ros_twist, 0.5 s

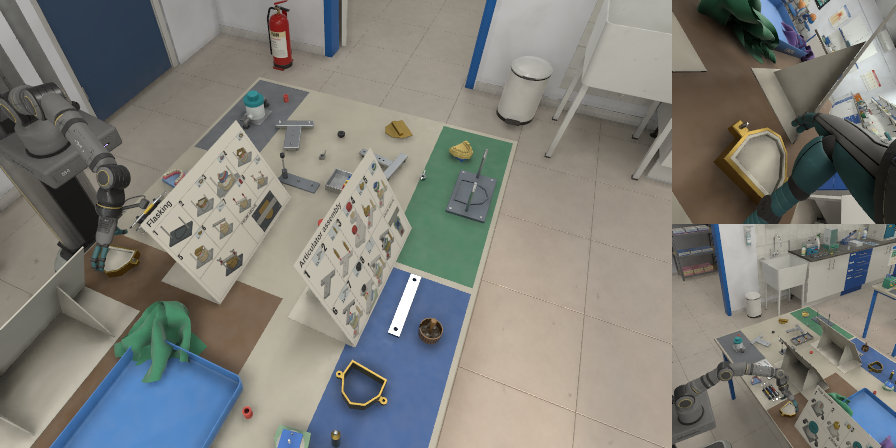R 611 -187 52, -16 -7 -99, 35 -94 1, 81, tips 13 -27 93, 18 105 93, 3 106 95. Base. Camera 1523 -458 1032, -35 54 -77, 85 53 -1

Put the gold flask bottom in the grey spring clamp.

twist: {linear: {x: 0.000, y: 0.000, z: -0.051}, angular: {x: 0.00, y: 0.00, z: 0.00}}
gripper: {position: 0.081}
thumb: {thumb_x: 0.000, thumb_y: 0.000, thumb_z: 0.000}
index: {index_x: 0.000, index_y: 0.000, index_z: 0.000}
middle: {middle_x: 0.000, middle_y: 0.000, middle_z: 0.000}
cmd_vel: {linear: {x: 0.000, y: 0.000}, angular: {z: 0.000}}
